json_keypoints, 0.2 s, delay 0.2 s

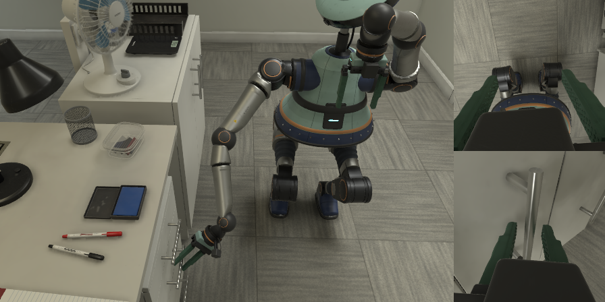R 542 -538 366, 34 -70 -63, 1 68 -74, 31. L 410 -34 960, 0 0 -100, 0 -100 0, 80. Camera 1248 -343 1514, -75 -3 -66, -4 100 -1
{"right": {"points": [501.4, -454.8, 441.9, 541.6, -555.6, 384.9, 542.3, -521.2, 347.3]}, "left": {"points": [409.4, -33.6, 1079.6, 409.6, -83.7, 959.7, 409.6, 16.3, 959.6]}}

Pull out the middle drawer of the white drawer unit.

{"right": {"points": [501.2, -454.7, 441.9, 541.8, -545.6, 374.0, 542.0, -530.9, 357.9]}, "left": {"points": [409.5, -33.6, 1079.5, 409.6, -83.7, 959.6, 409.6, 16.3, 959.4]}}
